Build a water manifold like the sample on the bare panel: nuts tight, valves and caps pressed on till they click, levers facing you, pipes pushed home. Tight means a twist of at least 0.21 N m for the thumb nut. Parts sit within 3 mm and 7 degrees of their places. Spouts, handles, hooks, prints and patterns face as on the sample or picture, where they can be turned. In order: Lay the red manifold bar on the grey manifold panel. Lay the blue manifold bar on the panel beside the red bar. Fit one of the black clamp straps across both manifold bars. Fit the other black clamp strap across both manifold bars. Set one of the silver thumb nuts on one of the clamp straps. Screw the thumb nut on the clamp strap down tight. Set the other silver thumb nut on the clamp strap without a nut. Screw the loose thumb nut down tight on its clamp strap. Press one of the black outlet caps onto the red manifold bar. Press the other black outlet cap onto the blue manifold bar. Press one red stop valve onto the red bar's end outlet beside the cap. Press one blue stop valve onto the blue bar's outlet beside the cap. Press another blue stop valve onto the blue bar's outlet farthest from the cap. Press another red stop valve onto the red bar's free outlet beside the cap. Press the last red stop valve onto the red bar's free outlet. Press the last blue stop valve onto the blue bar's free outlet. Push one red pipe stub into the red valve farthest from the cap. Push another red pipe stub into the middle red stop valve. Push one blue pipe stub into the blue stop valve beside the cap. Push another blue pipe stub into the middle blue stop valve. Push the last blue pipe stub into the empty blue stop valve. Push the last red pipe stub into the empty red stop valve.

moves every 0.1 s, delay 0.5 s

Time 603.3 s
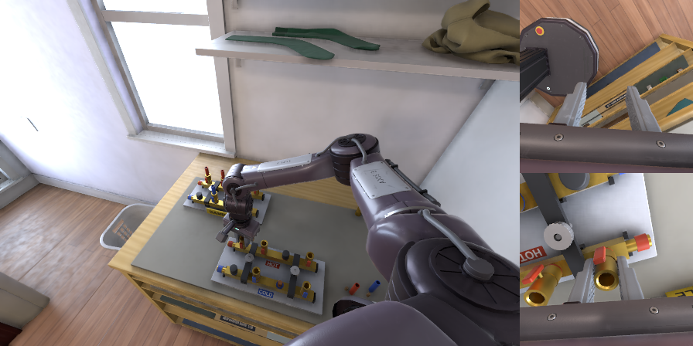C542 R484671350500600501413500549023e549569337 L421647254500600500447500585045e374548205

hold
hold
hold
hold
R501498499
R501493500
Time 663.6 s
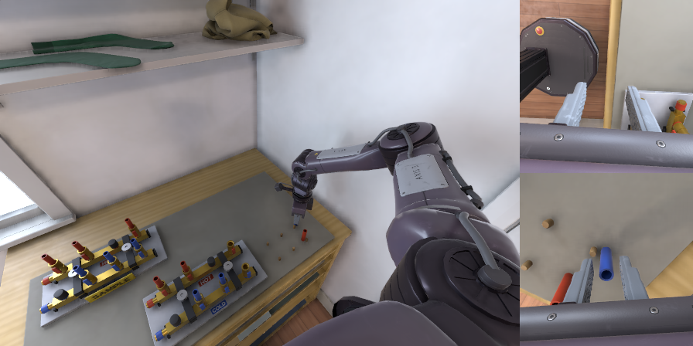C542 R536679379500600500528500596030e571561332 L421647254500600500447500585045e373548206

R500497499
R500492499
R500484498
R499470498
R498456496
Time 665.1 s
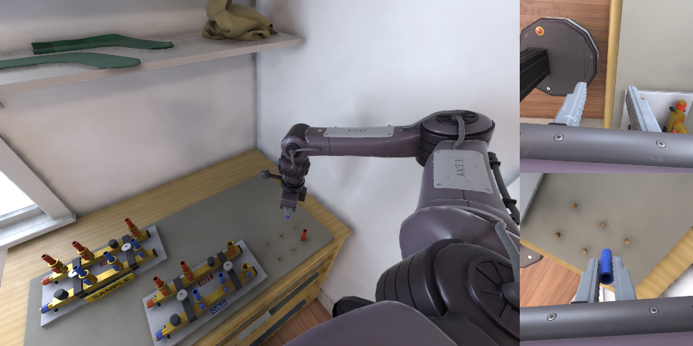C542 R516646357502600508528492596014e581551328 L421647255500600500447500585045e373548207

R464508457504500499500e439494512
R472515465503500499500e443497506
R484516479e460499501
R494513492
R500507498500500501500
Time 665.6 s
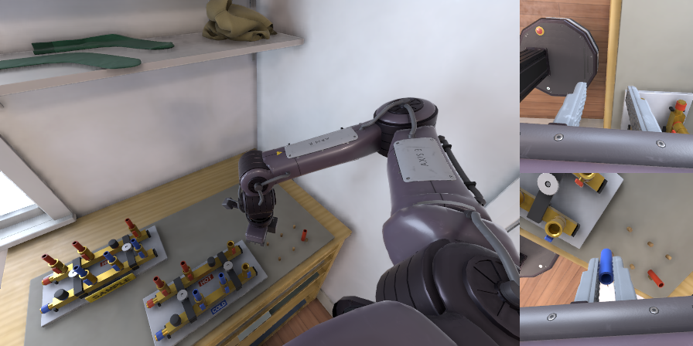C542 R495646334504599515527484595014e557548337 L421648255500600500447500585045e373548207

R502502500
hold
hold
hold
hold
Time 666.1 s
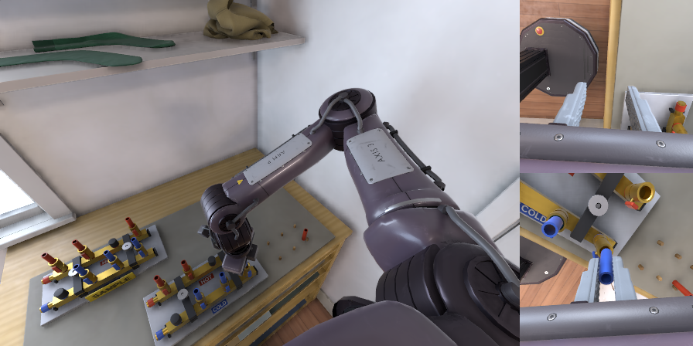C542 R487652324505598518527481594014e540547339 L421647255500600500447500585045e374548206

R502499500
hold
hold
R501500500
hold
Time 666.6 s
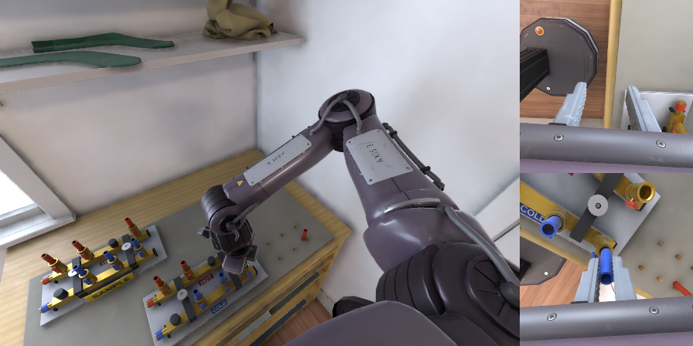C542 R487652324505598518527481594014e540548339 L421647255500600500447500585045e374548206

hold
R501502499
R501504499
R501506499
R501506499
R500505497499500500500
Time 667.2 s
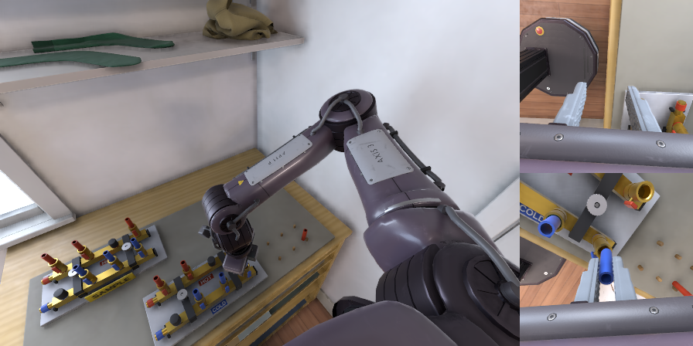C542 R487652324505598518527481594014e541548339 L421647254500600500447500585045e374548206

R500504496498500501500
R500504496495500502500
R500504497491500502500
R501506498489500502500
R501506500489500503500
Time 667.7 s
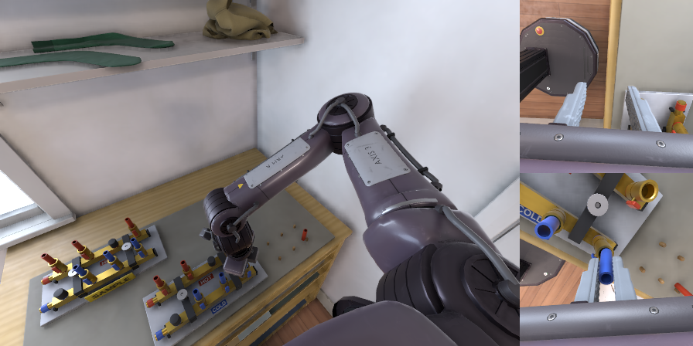C542 R487655324506598518527481594014e540550339 L421647255500600500447500585045e374548206

R501508501492500503500
R501510501494500502500
R501513501
R501517500
R501519499
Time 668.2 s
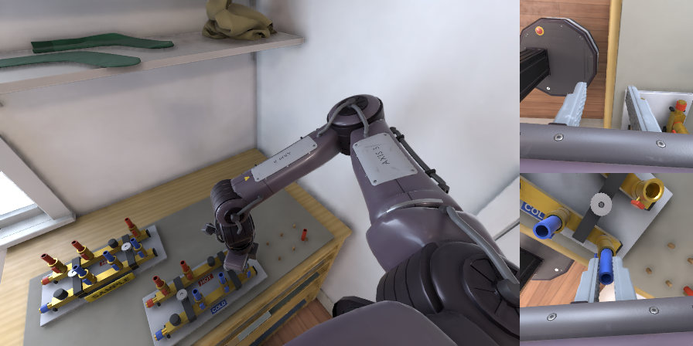C542 R487656325502600504528496596014e547550339 L421647255500600500447500585045e373548207

R501518499
R501514499
R502515499
hold
R502513499
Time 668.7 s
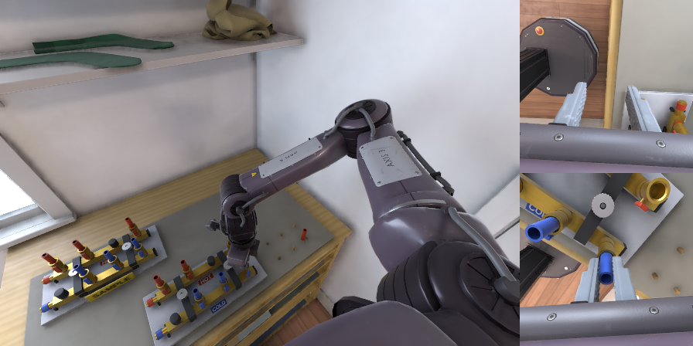C542 R487660326500600501528499596014e549553340 L421647255500600500447500585045e373548207

R502509499
R502504499e497499500
R502499499
R502495499
R502494499
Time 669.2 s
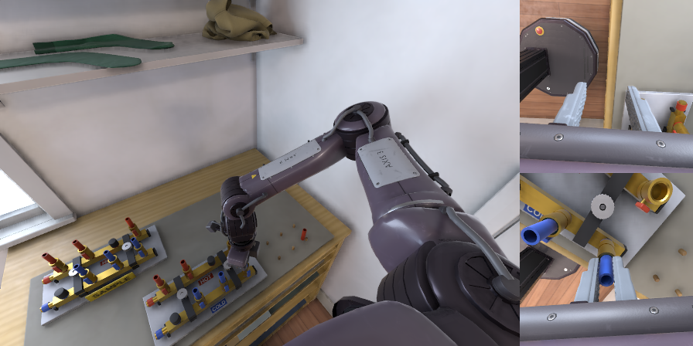C542 R487660327500600501528499596014e548553340 L420647255500600500447500585045e373548208

hold
hold
hold
R501497499
R501499499500500500512
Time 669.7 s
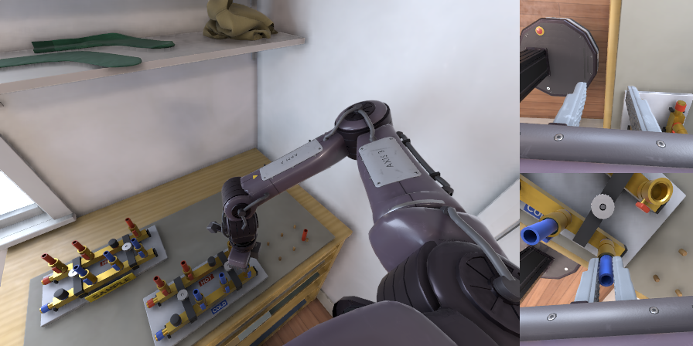C542 R488660325500600500528500596014e550553338 L421647254501600500447500585045e374548206

hold
hold
hold
hold
hold
R501499499
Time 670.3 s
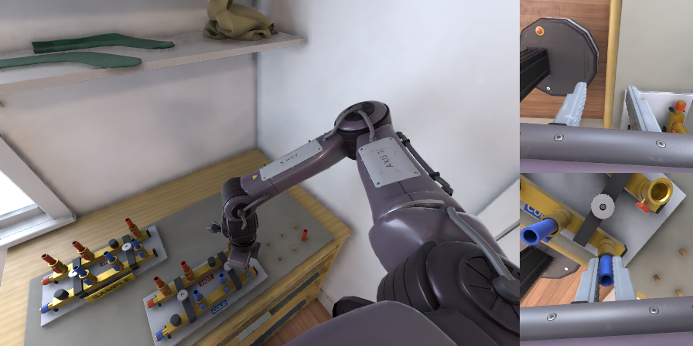C542 R487661325500600500528500596014e549553339 L421647254500600500447500585045e374548206

R501495499
R501488500
R502475500
R505463502
R517461510500500498500e520479495
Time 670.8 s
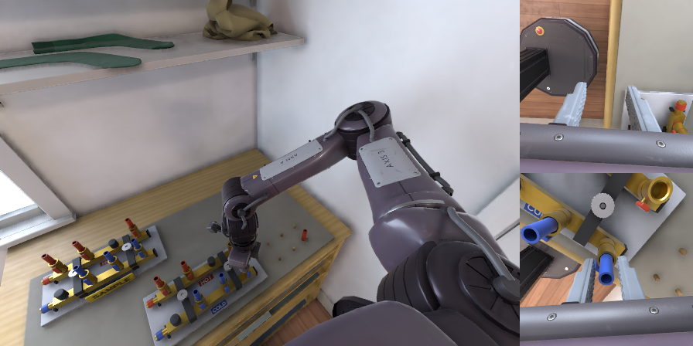C542 R487661325500600500528500596026e549553339 L421647254500600500447500585045e373548206

R531467519499500497504e530482492
R541481527499500496500e535491490
R547495532499500496500
R549511534499500496500
R549523534499500495500
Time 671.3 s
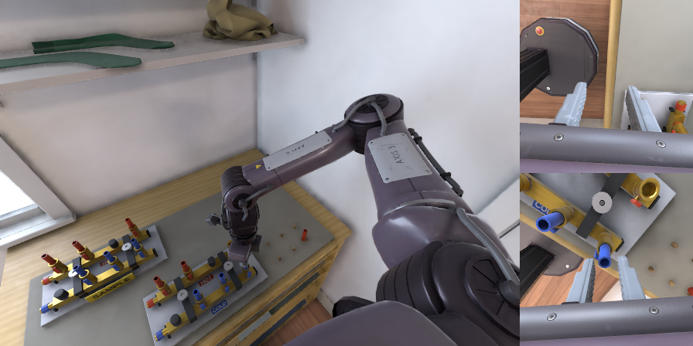C542 R489648326500600500528500596026e557545337 L421647254500600500447500585045e374548206

R548533533499500495500
R547538533499500495500
R547539532499500495500
R544537529500500496500e502519499 Le500501501
R532526520500500497500e500517500
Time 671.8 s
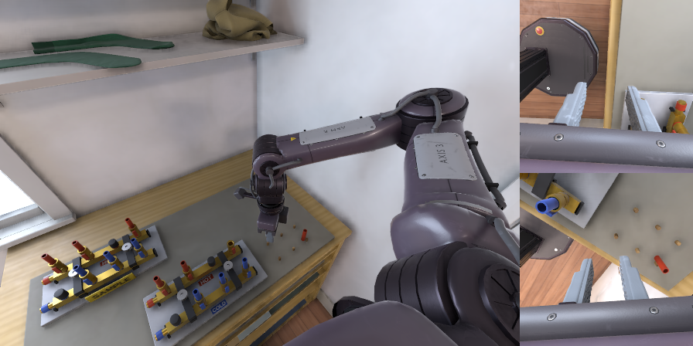C542 R513644343507600498528500596030e575547331 L421647255500600500447500585045e373548206

R518514511e498507500
R506504504
hold
R499499499
hold
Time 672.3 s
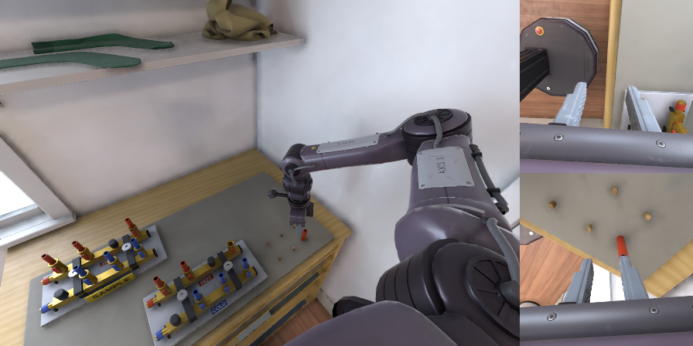C542 R539665360516599495528501596030e578555329 L421647254500600500447500585045e373548206

R499500499
R499504499
R499509499
R500518498e493513503
R500524498
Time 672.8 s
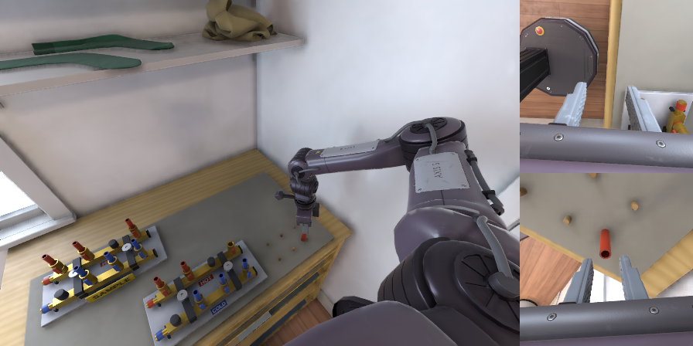C542 R542668362517598495528500596030e578556330 L421648254500600500447500585045e373549206

R500520498
R500512499501500500470
R501505499
hold
hold
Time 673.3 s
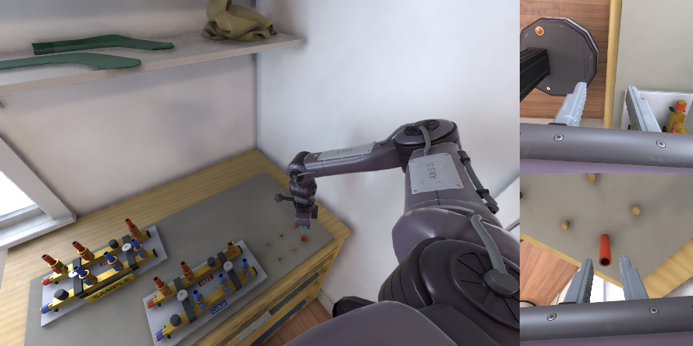C542 R541674362517598495528500596030e576560331 L421647254500600500447500585045e373548206

hold
hold
hold
R499494498
R495486497500501500500
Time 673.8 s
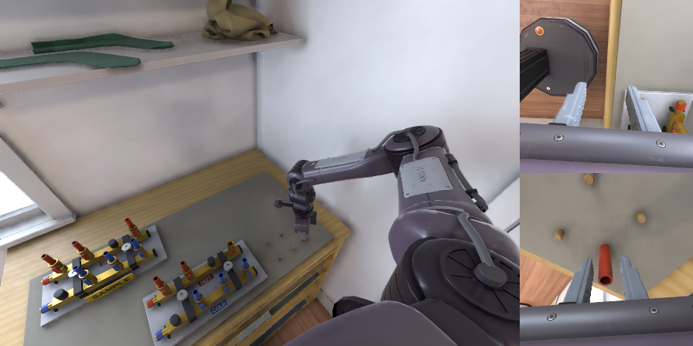C542 R541679362517598496528500596017e574561331 L421647254500600500447500585045e373548206

R481473494501506499500
R466461489502510498500
R453454486503513497500
R446453483503516497500e467483514 Le500499501
R443455482503517497500e454469515
